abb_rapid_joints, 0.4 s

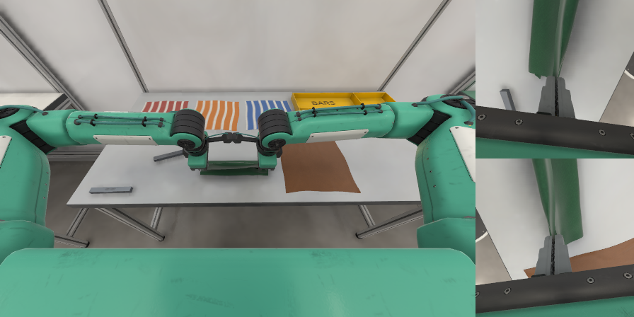R joints 89 34 -93 127 73 -88 4, 463 -85 897, 24 0 -97, 97 0 24, 2. L joints 86 39 -91 130 72 -90 2, 463 115 898, 24 0 -97, -97 -2 -24, 2. Torso joints 568. Base. Head 0 52. Camera 130 0 1352, 61 0 -79, 0 -100 0
T_ROB_R: MoveAbsJ [88.8,33.7,-93.4,127.3,72.9,-88.2,4.4], vmax, fine, tool0;
T_ROB_R: g_MoveTo 1.9;
T_ROB_L: MoveAbsJ [86.2,38.8,-90.6,129.5,71.6,-89.9,1.7], vmax, fine, tool0;
T_ROB_L: g_MoveTo 1.8;
Set_torso [568.0];
Set_base [0.0,0.0,0.0];
Set_head [0.0,51.9];

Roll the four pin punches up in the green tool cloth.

T_ROB_R: MoveAbsJ [85.9,33.0,-96.5,133.2,65.5,-89.0,11.5], vmax, fine, tool0;
T_ROB_R: g_MoveTo 2.8;
T_ROB_L: MoveAbsJ [82.9,38.8,-93.7,135.5,64.0,-90.4,8.3], vmax, fine, tool0;
T_ROB_L: g_MoveTo 1.7;
Set_base [0.0,0.1,0.0];
Set_head [0.1,51.9];
